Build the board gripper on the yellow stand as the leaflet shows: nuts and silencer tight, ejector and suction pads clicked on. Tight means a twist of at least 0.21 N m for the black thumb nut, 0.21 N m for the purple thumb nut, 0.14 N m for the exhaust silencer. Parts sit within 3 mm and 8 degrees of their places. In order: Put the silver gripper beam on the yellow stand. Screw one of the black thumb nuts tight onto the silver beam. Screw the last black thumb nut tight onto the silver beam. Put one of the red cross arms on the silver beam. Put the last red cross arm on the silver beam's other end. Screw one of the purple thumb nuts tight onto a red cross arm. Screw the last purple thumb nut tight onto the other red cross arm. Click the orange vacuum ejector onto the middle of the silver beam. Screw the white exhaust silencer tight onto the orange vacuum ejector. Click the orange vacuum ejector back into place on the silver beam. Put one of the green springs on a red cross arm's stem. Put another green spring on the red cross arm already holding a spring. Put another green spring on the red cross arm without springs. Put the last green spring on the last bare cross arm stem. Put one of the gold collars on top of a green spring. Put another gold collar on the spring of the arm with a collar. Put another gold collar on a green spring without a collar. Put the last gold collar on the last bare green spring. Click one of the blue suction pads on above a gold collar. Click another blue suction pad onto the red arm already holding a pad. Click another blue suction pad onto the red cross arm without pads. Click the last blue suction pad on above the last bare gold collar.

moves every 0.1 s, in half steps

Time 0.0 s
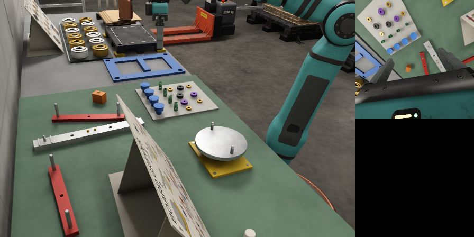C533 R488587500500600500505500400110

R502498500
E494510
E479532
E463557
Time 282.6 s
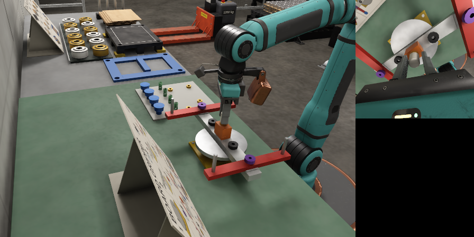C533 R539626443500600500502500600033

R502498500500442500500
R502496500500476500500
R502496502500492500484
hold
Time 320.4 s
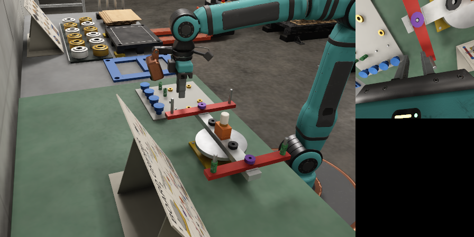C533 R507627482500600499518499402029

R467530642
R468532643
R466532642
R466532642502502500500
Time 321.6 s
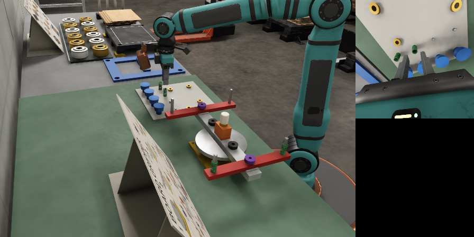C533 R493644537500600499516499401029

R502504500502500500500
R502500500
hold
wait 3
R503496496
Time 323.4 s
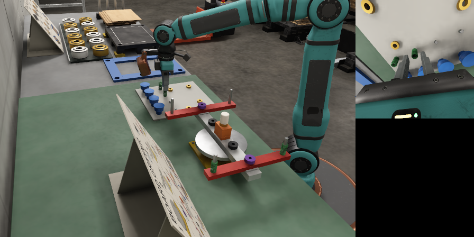C533 R493651537500600500516500401029

R502542498
R502524498
hold
hold
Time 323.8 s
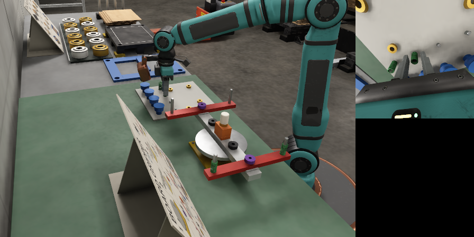C533 R493656537500600500516500401029

hold
R502498500500500500483
hold
hold
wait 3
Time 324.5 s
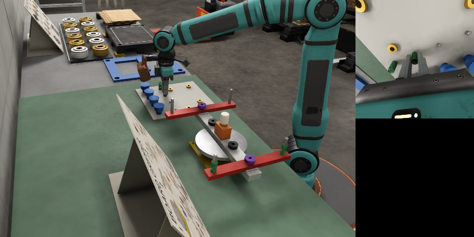C533 R493656537500600500516500401016

R502484498
R505468497
R514442488
R528424476
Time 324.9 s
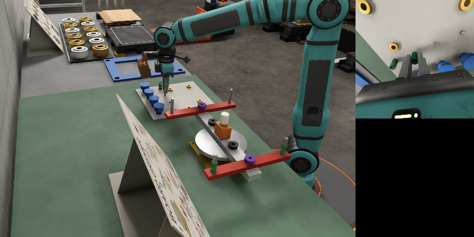C533 R494652536500600500516500401016

R556418454
R577424436500502500500
R594430422
R601436415500504500500
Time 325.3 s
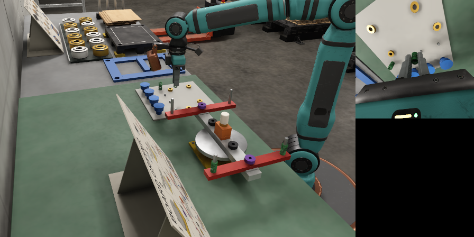C533 R504640528500600500515500401016

R603438413
R604438413
R604438414498502500500
R605438414498504500500
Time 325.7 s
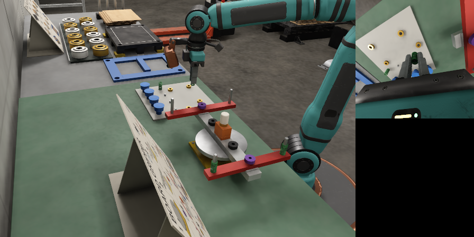C533 R522629512499600500514501401016

R605438414
R605438414
R604438413498502498500
R602440414498504498500
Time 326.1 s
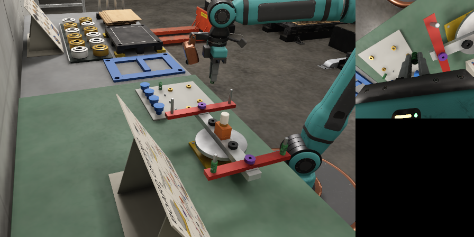C533 R539619498499600500512500401016

R597452420
R587468430
R560494451
R533514472
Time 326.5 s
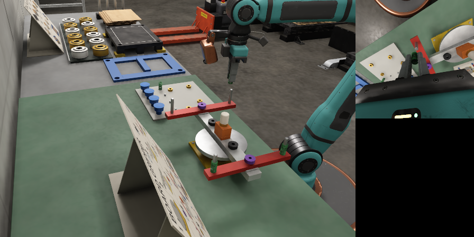C533 R550615489500600500511500401016

R513518489
R504512496
hold
hold
hold
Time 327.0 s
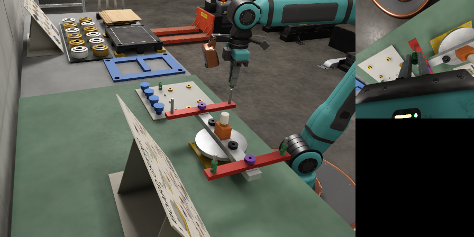C533 R552617487500600500511500401016

hold
hold
hold
R502500502
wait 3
R502506500
R502516500
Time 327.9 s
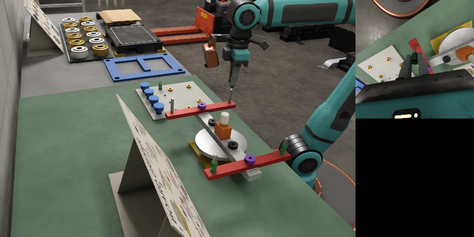C533 R552617487500600500511500401016

R502530500
R502544500
R502560500
R500570502
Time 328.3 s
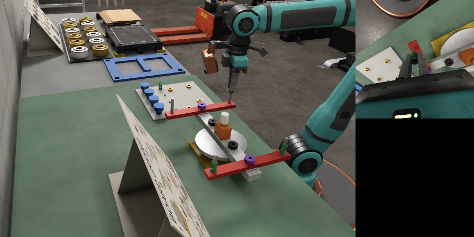C533 R552624487500600500511500401016

R502564502
R502550502
R502528500
R502514500
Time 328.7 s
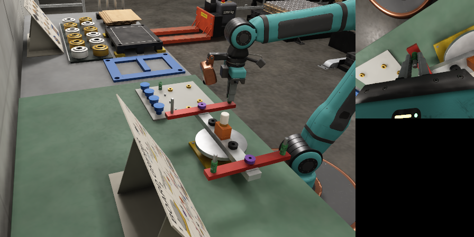C533 R552633487500600500511500401016

hold
hold
R502500500500500500513
hold
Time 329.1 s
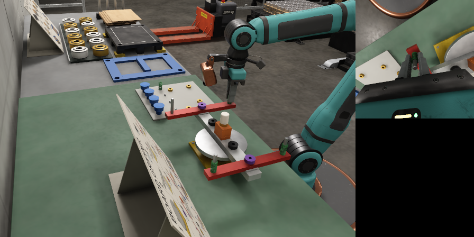C533 R552634487500600500511500401017

hold
hold
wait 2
R500486500
R500468500
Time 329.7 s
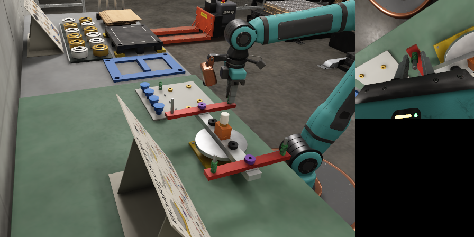C533 R552633487500600500511500401029

R500438502
R497412506
R484396520
R466398538
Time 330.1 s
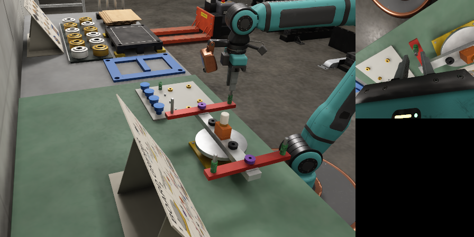C533 R550620489500600500511500401029

R441430562500502500500
R421470580
R409508593
R405532597
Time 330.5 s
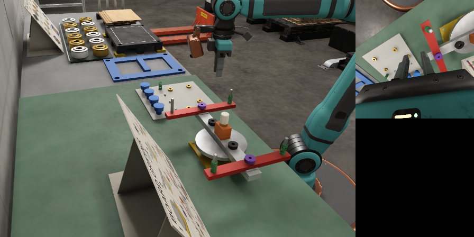C533 R538615501500600499510499401029

R405542599
R405546599502502500500
R405546599
R406546599
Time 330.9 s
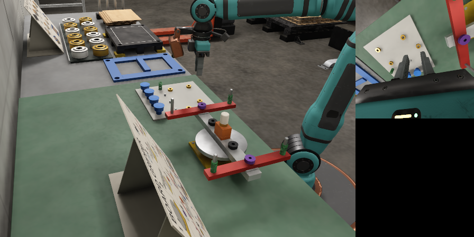C533 R523622516500600499509499400029

R406548598
R404548597
R405548598
R404548598
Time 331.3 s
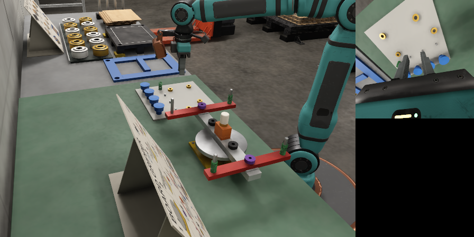C533 R507629532500600499509499400029

R407548596502502500500
R407548596
R416552587
R427554574
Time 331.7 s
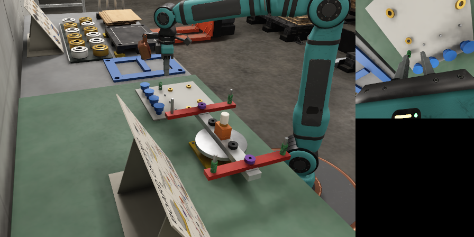C533 R492637547501600500508500400029

R452552550
R474544528
R491528509
R500514502
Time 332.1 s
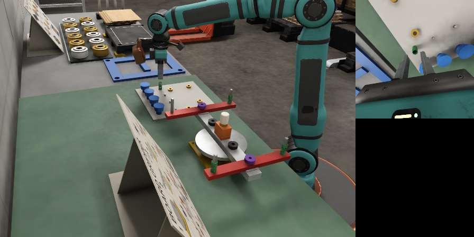C533 R488644551501600500508500400029

R502504500500500502500
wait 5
R502496498
hold
hold
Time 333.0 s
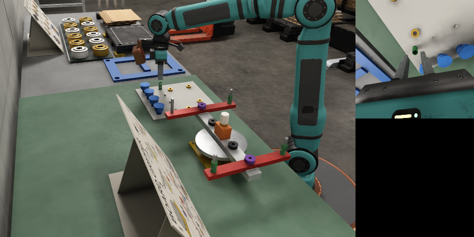C533 R488645552500600500508500400029

R502506498
R504518496
R504538496
R504552498
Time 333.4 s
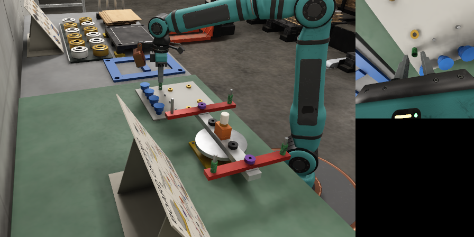C533 R488647551500600500508500400029

R502552498
R502542498
R502522498
hold
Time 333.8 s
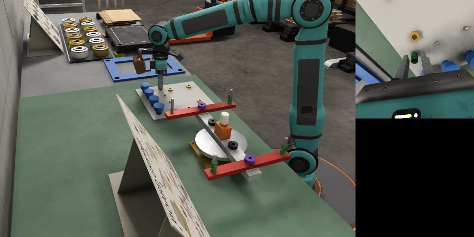C533 R488655551500600500508500400029

R502502500
hold
R502498500500500500483
hold
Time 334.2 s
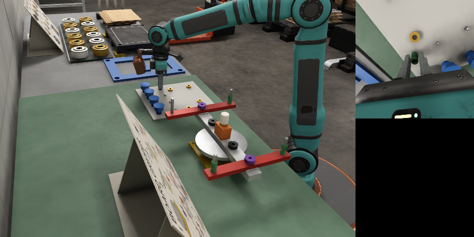C533 R488656551500600500508500400016

hold
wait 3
R502486498
R502470496
R503444484
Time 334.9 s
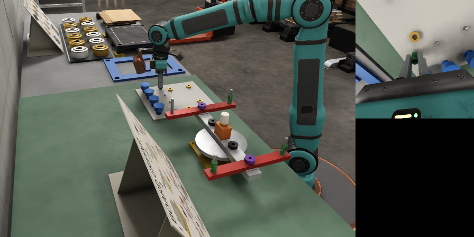C533 R488654551500600500508500400016

R507426468
R511422435
R518428405
R520438383500498500500
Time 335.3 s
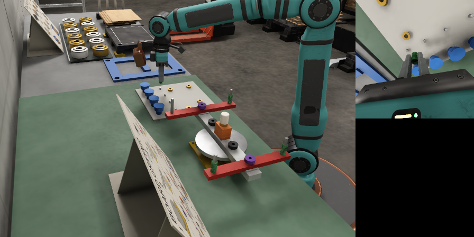C533 R489643543500600500508500400016

R523442373
R521444371
R524444370
R522444369498498500500
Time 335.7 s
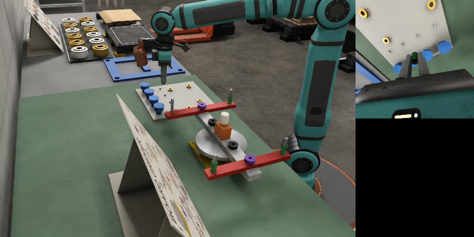C533 R492634523500600501509501400016

R524444370
R523444370
R523444370498498500500
R521444369
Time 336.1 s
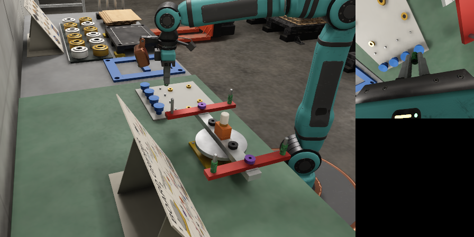C533 R495626502500600500510500401016

R522444370500498500500
R522444370
R522446370498498500500
R521460380498498500500
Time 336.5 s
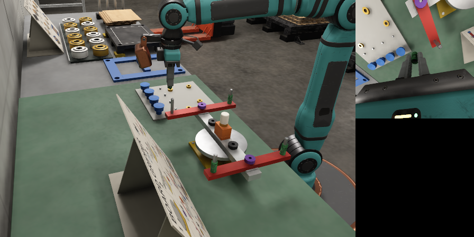C533 R498617481500600501511501401016

R518476393
R513500427
R507516459
R504518484
